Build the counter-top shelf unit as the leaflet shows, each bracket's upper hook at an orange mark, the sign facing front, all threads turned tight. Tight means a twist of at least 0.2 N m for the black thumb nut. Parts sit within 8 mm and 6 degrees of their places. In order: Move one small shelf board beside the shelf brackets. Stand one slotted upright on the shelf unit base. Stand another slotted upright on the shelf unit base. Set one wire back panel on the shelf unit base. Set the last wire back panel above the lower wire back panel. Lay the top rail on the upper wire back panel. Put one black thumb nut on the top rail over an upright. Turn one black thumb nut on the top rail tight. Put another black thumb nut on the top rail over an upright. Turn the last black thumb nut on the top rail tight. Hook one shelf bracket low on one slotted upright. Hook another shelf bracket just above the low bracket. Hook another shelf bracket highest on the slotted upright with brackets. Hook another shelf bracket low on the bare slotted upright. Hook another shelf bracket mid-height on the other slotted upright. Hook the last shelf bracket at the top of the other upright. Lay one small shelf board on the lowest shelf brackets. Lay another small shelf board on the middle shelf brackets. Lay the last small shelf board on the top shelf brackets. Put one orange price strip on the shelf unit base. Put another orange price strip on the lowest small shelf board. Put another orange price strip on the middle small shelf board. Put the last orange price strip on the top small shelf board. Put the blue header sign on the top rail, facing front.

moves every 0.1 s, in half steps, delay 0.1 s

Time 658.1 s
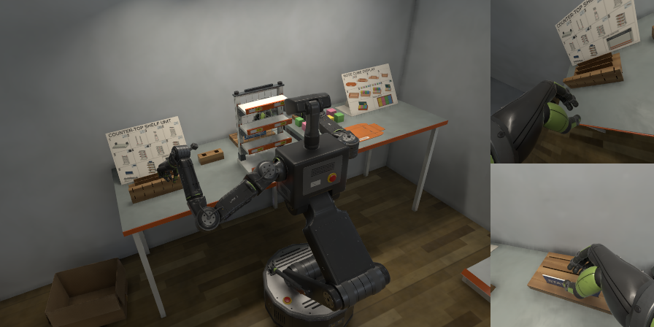C532 R500727735439576479462496592022t515528624i521565625m504566625r487566621l472568609e587692664 L400708562493600505581509442016t515468624i523438625m506437625r490460566l478461560e448711492

R502514499502500501500
R501530498504502501500
R502540499504502501500
R502540501e502516499
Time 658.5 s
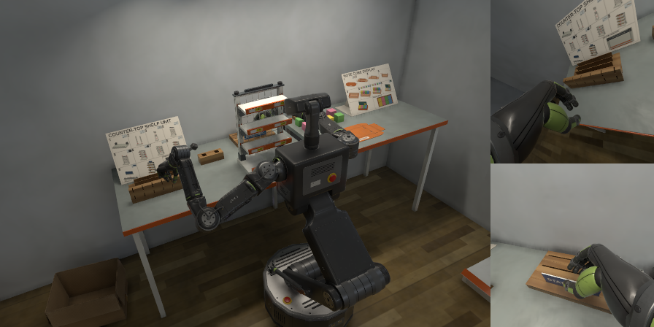C532 R499733735439577481463494593022t515528624i521565625m504566625r487566621l472568609e588695664 L400708562493600505581508442016t515468624i523438625m506437625r490460566l478461560e448711492

R502536501501500502500 Le500502500
R500526500
R502512499
hold
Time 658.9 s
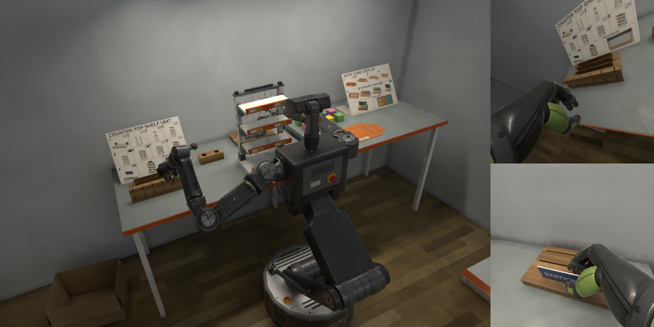C532 R499739735438576481463493593022t515528624i521565625m504566625r487566621l472568609e587698664 L400708562493600505581509442016t515468624i523438625m506437625r490460566l478461560e448711493

hold
Rt500504500i500495500m500495500r500495500l500495500
hold
Rt500504500i500495500m500494500r500495500l500495500
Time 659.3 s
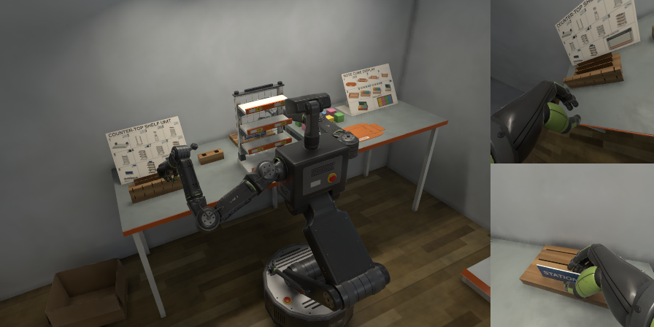C532 R499739735438576481463493593018t515530624i521563626m504563626r487563621l472566609e588698664 L400708562493600505581508442016t515468624i523438625m506437625r490460566l478461560e448711493

Rt500504500i500495500m500494500r500495500l500495500
Ri500495500m500494500r500495500l500495500
Rt500504500i500494500m500494500r500495500l500495500
Rt500504500i500494500m500494500r500495500l500495500
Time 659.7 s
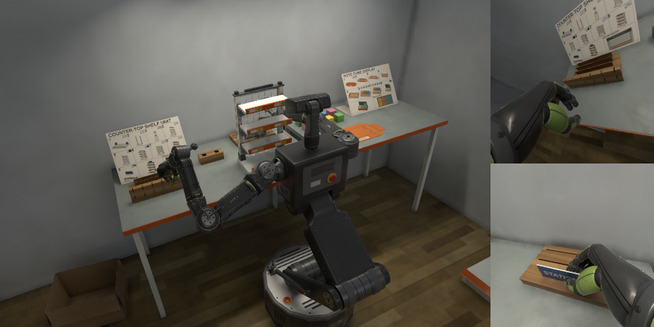C532 R499739735438576481463493593007t515534624i521557626m504556626r487557622l472559609e588698664 L400708562493600505581508442016t515468624i523438625m506437625r490460566l478461560e448711493

Rt500504500i500494500r500495500l500495500
Rt500504500m500499499r500496500l500496500
Rt500501500i500498499m500498499l500494500
Rt500505498i500496498m500497498l501495500
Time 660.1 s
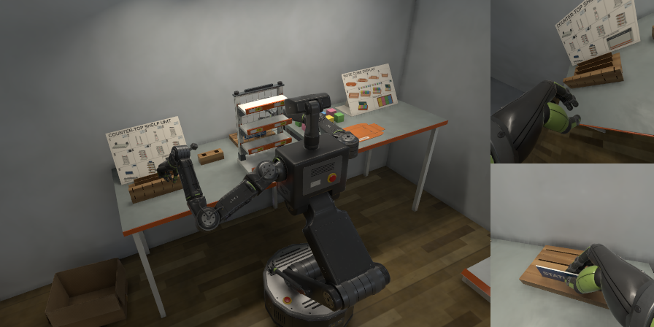C532 R499739735438576481463493593001t515537625i521552626m504553626r487553622l472554609e588697664 L400708562493600505581508442016t515468624i523438625m506437625r490460566l478461560e448711493

Rt501509496i500494497m500495498r501497499l501499500
Rt501512495l502498499
Rt501511496
R502496499l500498499
R502484499i499494498
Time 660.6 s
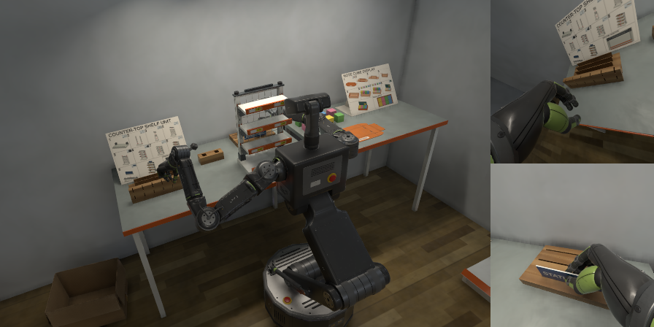C532 R499739735438576481463493592000t515538624i521552625m503552625r488552622l472552610e588698664 L400708562493600505581508442016t515468624i523438625m506437625r490460566l478461560e448711493

R502472499
R502464499
R502464499
R502458499
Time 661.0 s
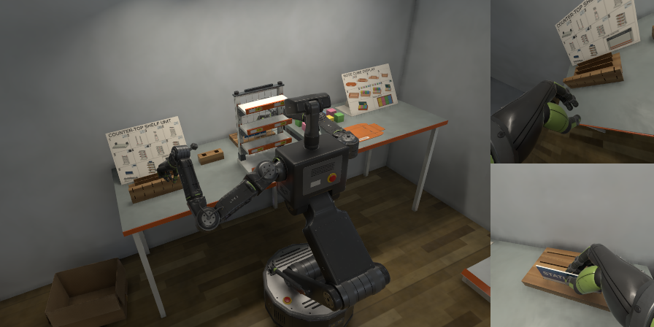C532 R499734735438576481463493593000t515538624i521551625m504552625r488552622l472552609e588694664 L400708562493600505581509442016t515468624i523438625m506437625r490460566l478461560e448711493

R505448497
R512426495
R517406490
R520394487
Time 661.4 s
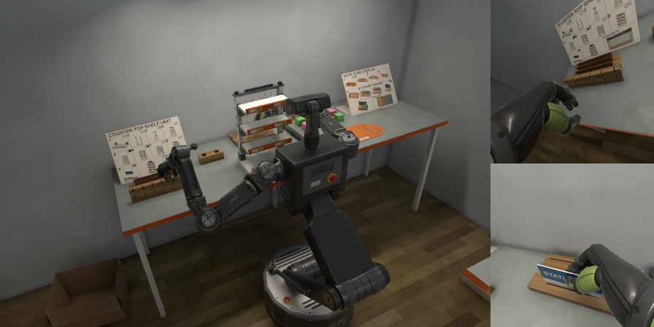C532 R501718734438576481463493593000t515538624i521552626m504551625r488551622l472551609e593685665 L400708562493600505581508442016t515468624i523438625m506437625r490460566l478461560e448711493

R521392485
R521392485498500499500
R519390484e508440486
R518390480e507438483
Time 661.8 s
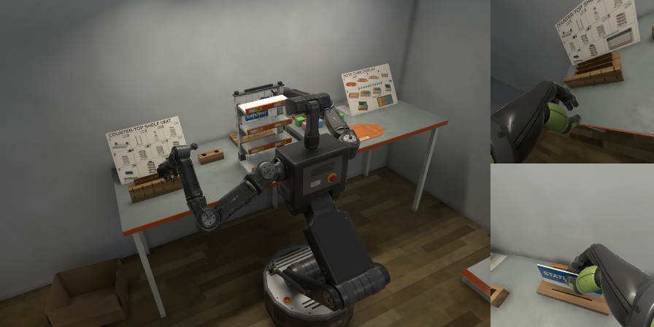C532 R505698731438576481463494593000t515538624i521552626m504551625r488551622l472551609e597673663 L400708562493600505581508442016t515468624i523438625m506437625r490460566l478461560e448711493

R517392475500500500500m501498500
R514396469
R511396459
R507400450
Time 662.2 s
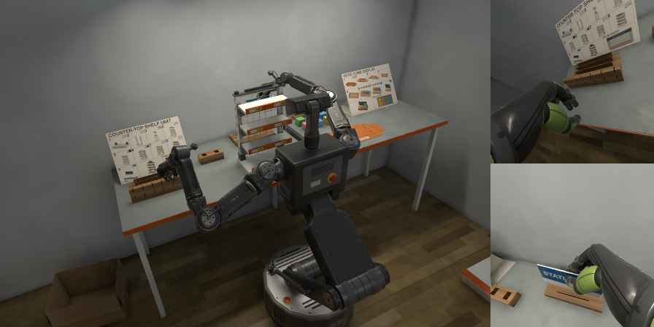C532 R508672724438576481463494593000t515538624i521552626m504551626r488551622l472551609e599661659 L400708562493600505581508442016t515468624i523438625m506437625r490460566l478461560e448711493

R504404445e507444473
R503406441e506444470
R502408438498500499500e502448468
R502410438
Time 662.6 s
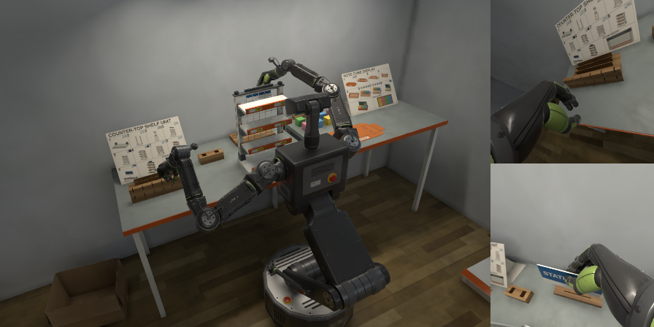C532 R508655713439577481463494593000t515538624i521552626m504551626r488551622l472551609e600650653 L400708562493600505581508442016t515468624i523438625m506437625r490460566l478461560e448711492

R502410438
R501410434
R502416430
R504432421
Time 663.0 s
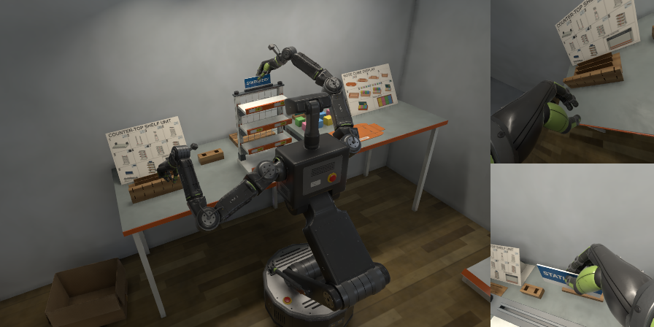C532 R508636699439577481463494593000t515538624i521552626m504551626r488551622l472551609e599641646 L400708562493600505581508442016t515468624i523438625m506437625r490460566l478461560e448711492

R505450417e524460463
R507474427
R507492444
R506500470
